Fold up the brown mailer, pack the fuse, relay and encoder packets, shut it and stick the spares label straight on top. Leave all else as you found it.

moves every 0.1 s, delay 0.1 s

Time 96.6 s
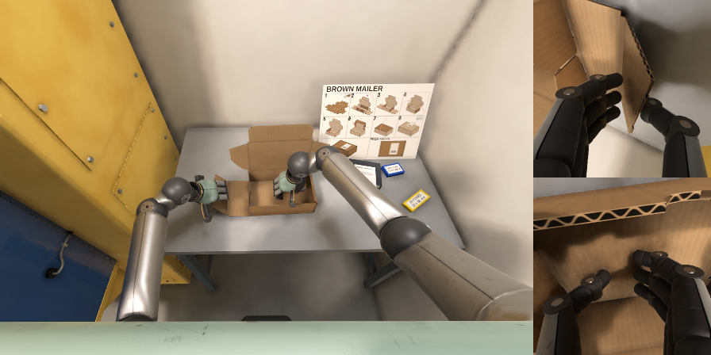C554 R519690373489597522401490495026t500477645i523521646m500521646r477521647e573616294 L461682364530582549406535499012t500521645i523492647m500492647r477492647e441636252 E500554

L513490501506501515500t500490497i500503498m500504498r500504498
L518488502507500518500t500481493i500507496m500507496r500507496
Ri500522506 L521493501504497518500t500477489i500510495m500510495r500510495
L519500501501493515500t500481491i500508496m500508496r500508496
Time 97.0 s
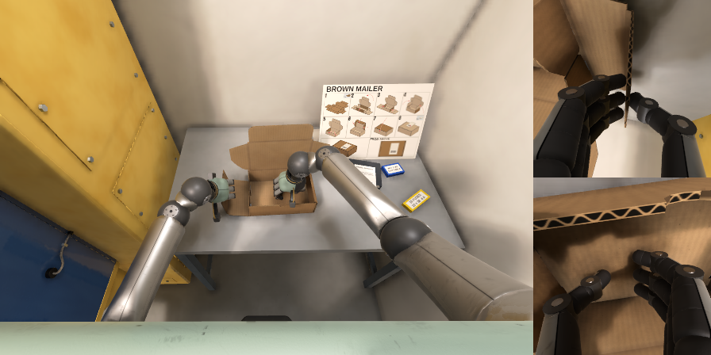C554 R519690373489597522401490495026t500477645i523521646m500521646r477521647e573616294 L467678365511582556401513502000t500514643i523496645m500497645r477497645e430635249 E500554

L518505501500492512500t500482492i500508497m500509496r500510496
L517508501499493510500i500506498r500512495
L516507501499494508500i500503499r500514493
L514505501500495506500t500482491i500501500r500516492
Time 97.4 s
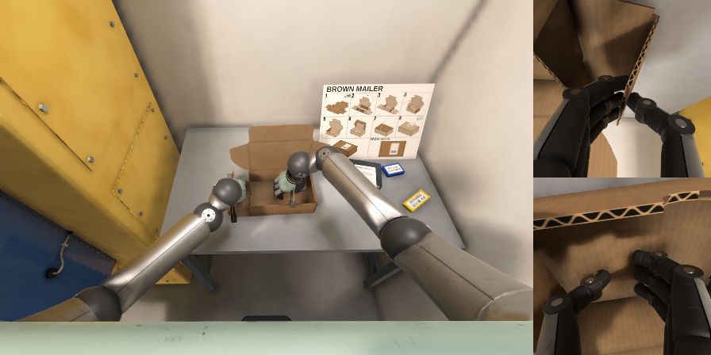C554 R520690373489597522401490495026t500477645i523520646m500521646r477521647e573616294 L473680365491582556401494491000t500514643i523502643m500498645r477493647e420630264 E500554

L510496501500498502500i500499501r500517491
Ri500523506 L508485501500500498500i500503498m500507496
L507480500500501496500
L507480500500501495500
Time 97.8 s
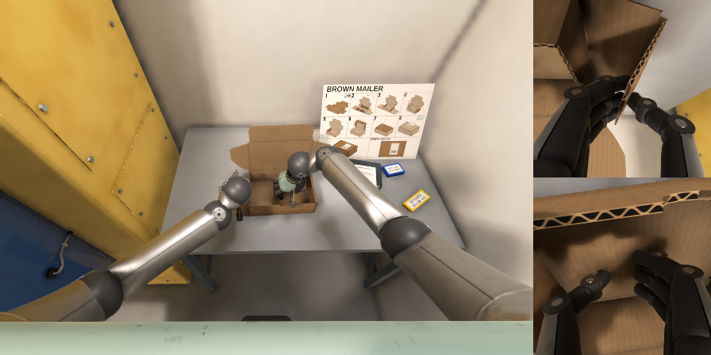C554 R520690373489597522401490495026t500477645i523520646m500521646r477521647e573616294 L476677365487582556401491490000t500514643i523502643m500498645r477493647e420627271 E500554

L508482500500502495500
L507484500500502495500
Rt500498502i500524506 L505490500
L503496500500500498500
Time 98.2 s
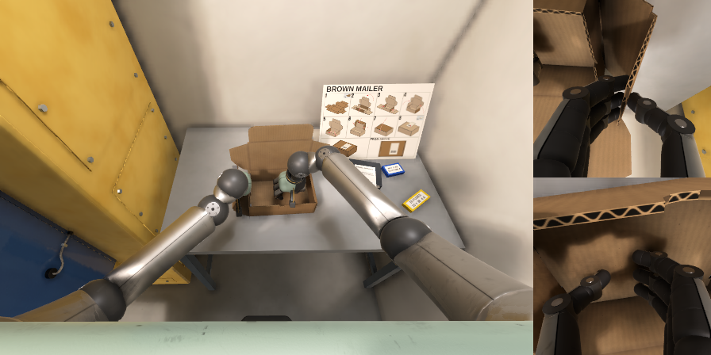C554 R519690373489597522401490495026t500477645i523520646m500521646r477521647e573616294 L478669365494583556400497493000t500514643i523501643m500498645r477495646e422629267 E500554

hold
Rt500497501
Lt500486493i500504498m500506497r500512494
L497502500500500498500t500494498i500502499m500502499r500505498
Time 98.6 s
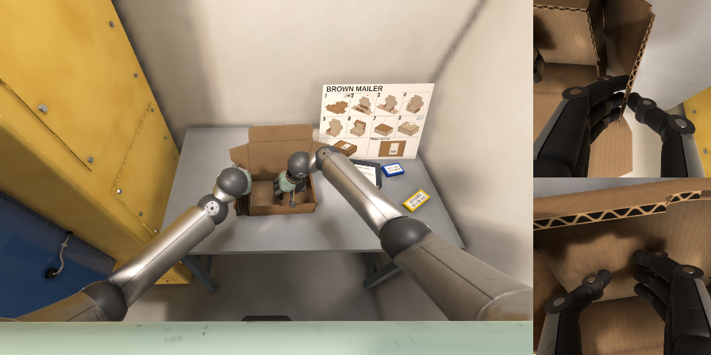C554 R520690373489597522401490495025t500478646i523521647m500521646r477521647e573616294 L478669365494583556400497494000t500514643i523501643m500498645r477495646e422629266 E500554

Ri500524505 L491505499500501496500t500501500i500499500m500499500r500499500
L486508499500503494500
L484510499500504493500t500501500i500499500m500499500r500499500e520514463
L481507499501505491500i500499500m500499500r500499500
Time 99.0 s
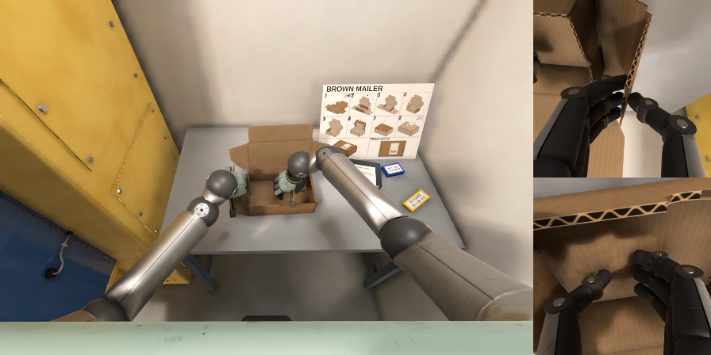C554 R520690373489597522401490495025t500478645i523521647m500521646r477521647e573616294 L474671365501583556400504497002t500516643i523499643m500497645r477494646e425632259 E500554

Rt500496500 L478504499501506490500t500502500i500498500m500497500r500497500
L479498499500504491500t500507500i500490500m500491500r500492500
L484489499498501493500t500514501i500480501m500485501r500485500
L490480500t500518500i500479501m500484501r500484500
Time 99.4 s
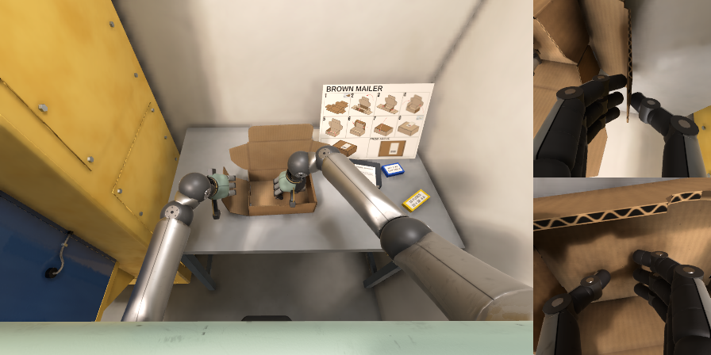C554 R519690373489597522401490495027t500476645i523521646m500521646r477521647e573616294 L466671364516581556402517504010t500519644i523494644m500492645r477490646e440637246 E500554

L495475500499499499500t500516501i500480502m500482501r500483500
L496474497498490497500t500514501i500484502m500483501r500485501
L495475493496480494500t500508501
L494478491497476493500t500503500r500494500
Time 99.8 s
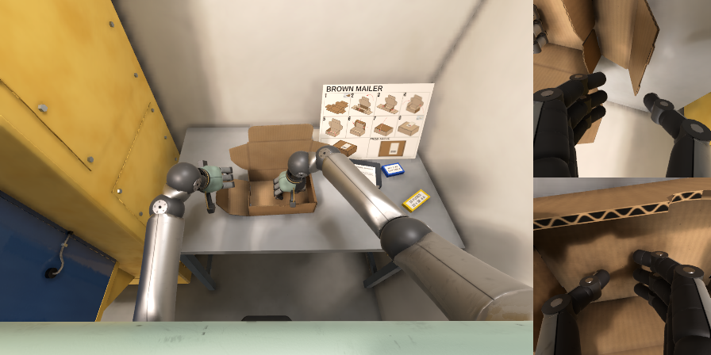C554 R519690373489597522401490495027t500476645i523521646m500521646r477521647e572615294 L463660363515582555403522493047t500537645i523471646m500472646r477471647e449636246 E500554

Rt500499501i500524505 L494481490500476493500
L494485490505476489500t500498500
L494489491509477485500t500497500m500499500
Rt500499500 L494493492512478481500t500497500
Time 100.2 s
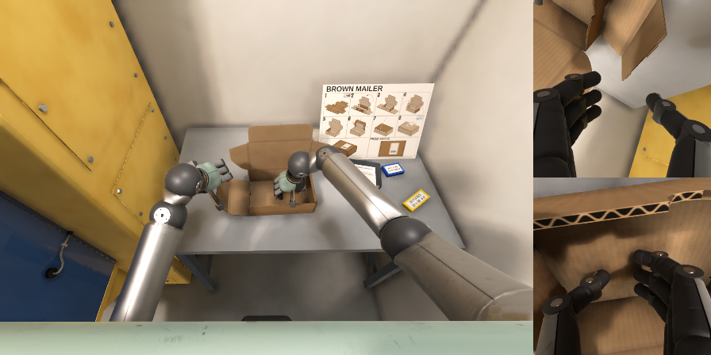C554 R520690373489597522401490495027t500476645i523521647m500521646r477521647e573615294 L461652358505579562416537460053t500538645i523467647m500468647r477467646e434636243 E500554

Ri500524504 L495497494514479478500
L496501497514481476500
L495504499512482475500
Rt500499500i500524505 L493508502509487478500
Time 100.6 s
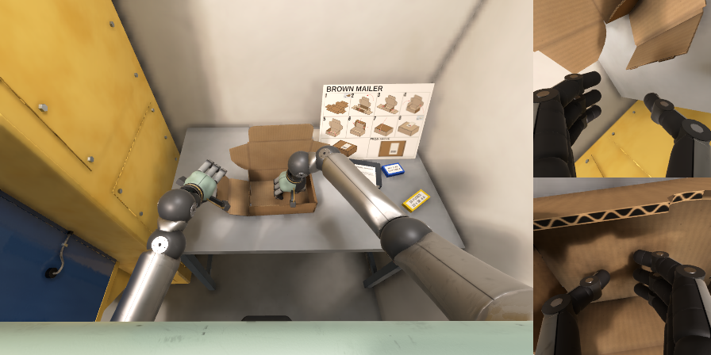C554 R520690373489597522401490495027t500476645i523522646m500521646r477521647e573615294 L459650356508562578450570449051t500536645i523467647m500467647r477467646e431636229 E500554

Rt500500501 L493512505506492482500
L493517508501496484500
L492520511496498486500
Ri500523505 L492523512490497487500
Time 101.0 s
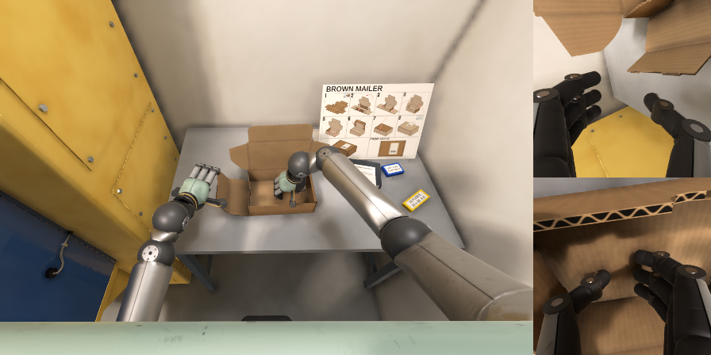C554 R520690373489597522401490495026t500477645i523523646m500521646r477521647e573616294 L456656359515555582477583449051t500535645i523467647m500467647r477467646e438636222 E500554

L493526513485495487500
Ri500522505 L494530513479492486500
Rt500499500 L494531512475489485500
L495534508480486481500
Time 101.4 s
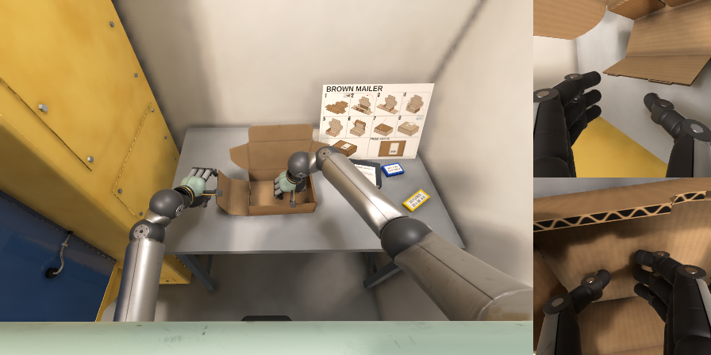C554 R520690373490597522401490495026t500477645i523522646m500521646r477521647e573616294 L453668363520571568500569428051t500535645i523467647m500467647r477467646e441637234 E500554

Ri500521506 L498537503488483479500
L505533500493486483500
Ri500520506 L512524501496491490500
L515515502498496496500
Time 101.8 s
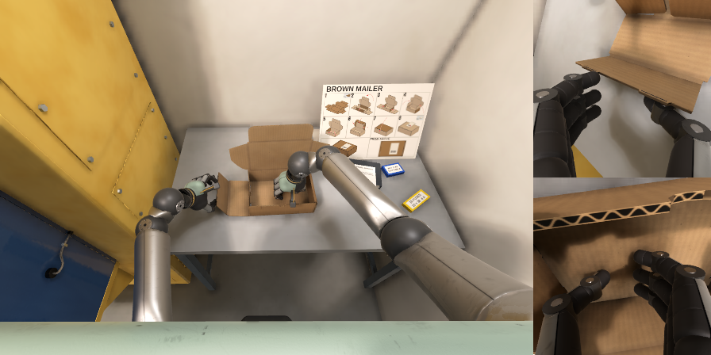C554 R520690373489597522401490495027t500476645i523522646m500521646r477521647e573616294 L454682364527575560533552421051t500535645i523466647m500467647r477467646e452636244 E500554

L514508501i500501500
L508506500
Rt500501500 Li500501500
Lt500497500i500503500m500502500r500502500
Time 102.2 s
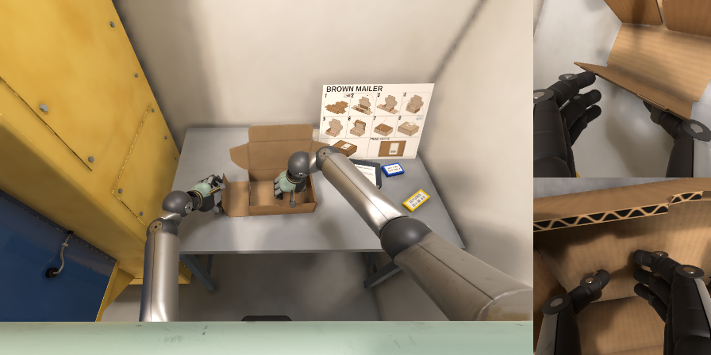C554 R520690374489597522401490495027t500476645i523521646m500521646r477521647e573616295 L458684365527574561536551422050t500534645i523461646m500467647r477467646e454636243 E500554

Lt500495500i500504500m500503500r500503500
hold
Rt500501500 Lt500497500r500501500
L495503501t500500499i500504500
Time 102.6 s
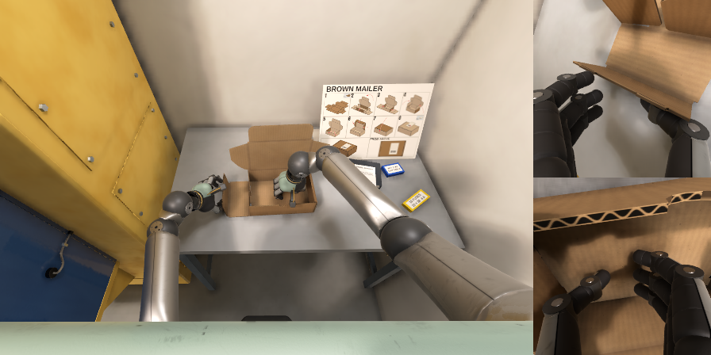C554 R520690373489597522401490495026t500477645i523521646m500521646r477521647e573616295 L459684365527574561536551422044t500531645i523460646m500470647r477469646e454636243 E500554

L489502501t500502500m500499500r500499500
L484502501t500504500i500508500m500498500r500498500
Ri500522505 L480502500i500508500m500497500
L483502500i500508500r500498500
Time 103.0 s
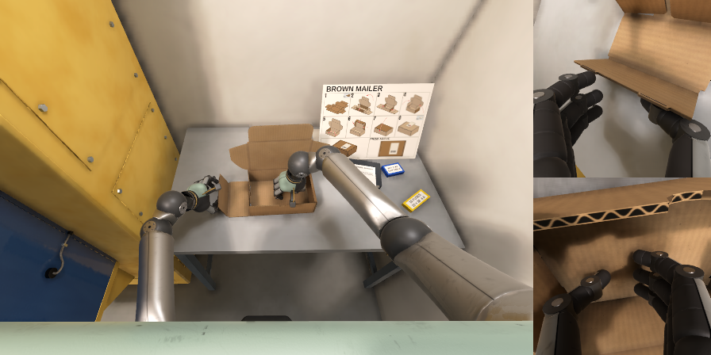C554 R519690373489597522401490495026t500477645i523521646m500521646r477521647e573616294 L454685364527575560535550421046t500532644i523463646m500469647r477468646e453636244 E500554

L491501500500500500500i500507500
hold
hold
R500500501500500500500
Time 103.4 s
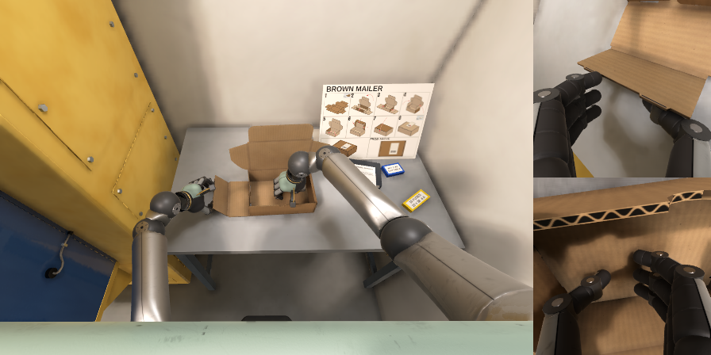C554 R520690373489597522401490495026t500477645i523522646m500521646r477521647e573616294 L450685364527575560536551421049t500534645i523469647m500467647r477467646e451636245 E500554

Li500502500
Ri500514502 Li500501500
Ri500500501
Ri500496500 Li500499500
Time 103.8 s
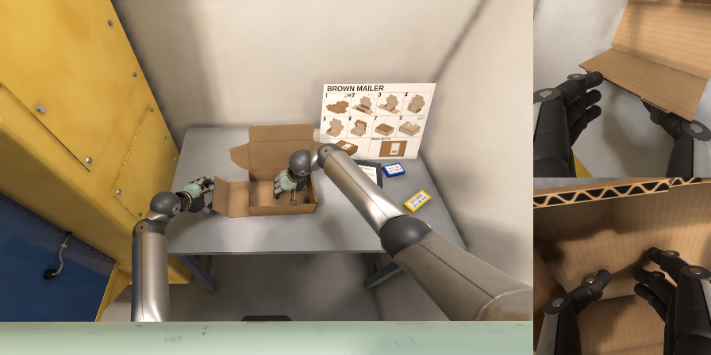C554 R520690372488597521401489495026t500477645i523537651m500521646r477521647e573615293 L450685363527575560535550421049t500534645i523470647m500467647r477467646e451636243 E500554

Ri500493500 Li500499500
Ri500491499 Li500498500
Ri500489498
R501504497i500487497
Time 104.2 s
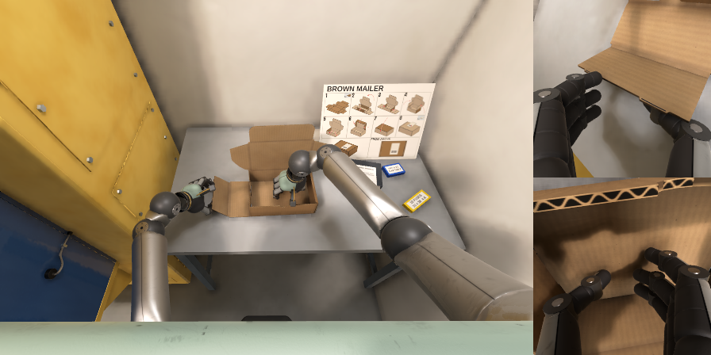C554 R519690373488597522401489495026t500477645i523534651m500521646r477521647e573615293 L451685363527575560535550421049t500534645i523468647m500467647r477467646e452636243 E500554

R501511494502501497500i500485496 L501499498i500499500
R502517491503501496500i500484495 L502498497
R505518491502501496500i500485496 L496500498
Ri500486497 L490502499
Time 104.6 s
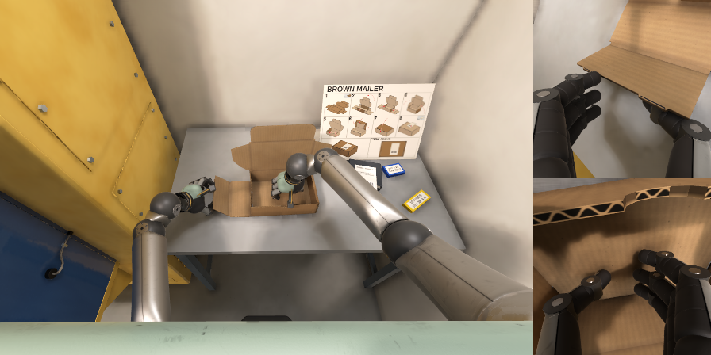C554 R518690373489596525401489496025t500478645i523526646m500521646r477521647e574616292 L451685363527575560535550421049t500534645i523467647m500467647r477467646e452636243 E500554

Ri500495499 L492502500
Rt500504499i500498500m500499500r500498499
Rt500507499i500497501m500497500r500496499
Rt500509498i500495501m500496499r500495499
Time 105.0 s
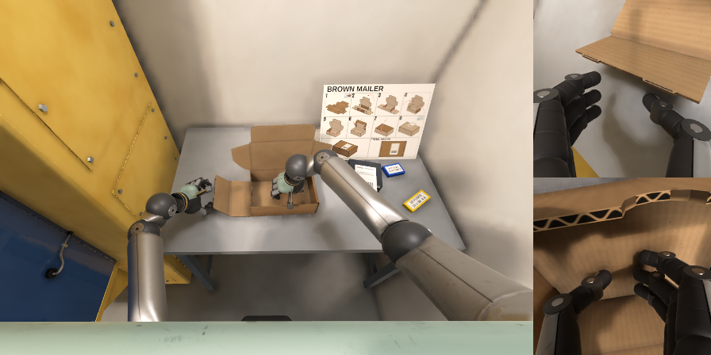C554 R519691373490596526400491497024t500479644i523528644m500520646r477521646e574617292 L448686363527575560535550421049t500534645i523467647m500467647r477467646e451636244 E500554

Rt500509498i500493501m500496499r500495499
Rt500505498r500498499
Rt500499500m500499500
Rt500490502i500493503m500505501r500505501 L500499499
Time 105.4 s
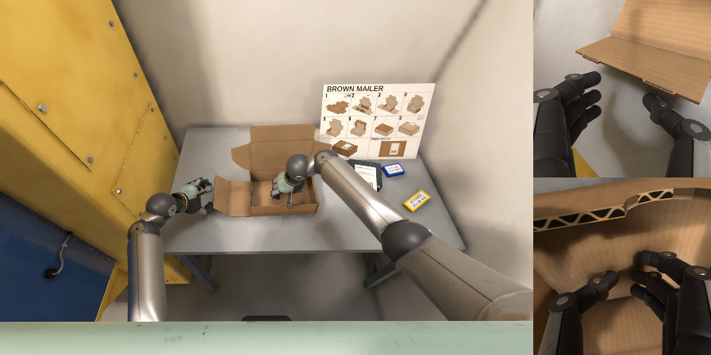C554 R518691373489596525401489497012t500487642i523527644m500516645r477516645e574617292 L448685363527575560535550421049t500534645i523467647m500467647r477467646e451636243 E500554

Rt500490503i500491504
Ri500490504m500504501
Rt500493503i500490504
Rt500494502i500490503
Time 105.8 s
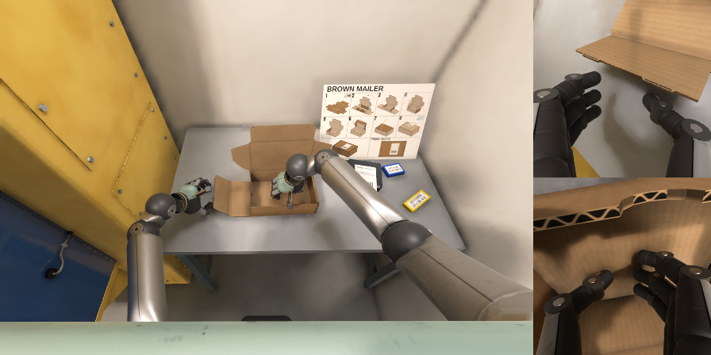C554 R518690373488596525401489497024t500480644i523525646m500521646r477520646e574617292 L448685362527575560535550421049t500534645i523467647m500467647r477467646e451637244 E500554

R508514493t500501501i500497501m500497500r500497500 L501500501499501500500
R508510493t500505500i500496500m500495500r500496500 L502501501498501500500
R509506493i500493499 L502502501496502500500
R511501494i500493500m500496500r500496500 L502502501495502500500
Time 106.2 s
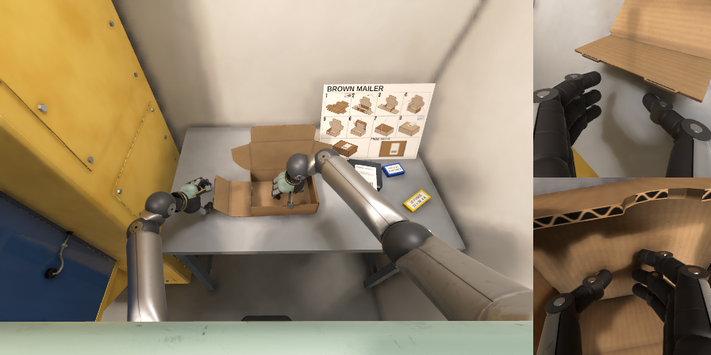C554 R519690372489596525401489497021t500480645i523526647m500518646r477518646e574617291 L448686362528577558534548420049t500534645i523467647m500467647r477467646e451636244 E500554

R515499495501498496500i500490500m500498500 L501501500496502500500
R518499495501496497500t500505498i500498499m500498499 L501502499496502500500
R516502495t500513495i500495498m500494498r500494498 L501502500496502500500
R510506497t500517493i500494497m500491497r500491497 L501502501496502500500
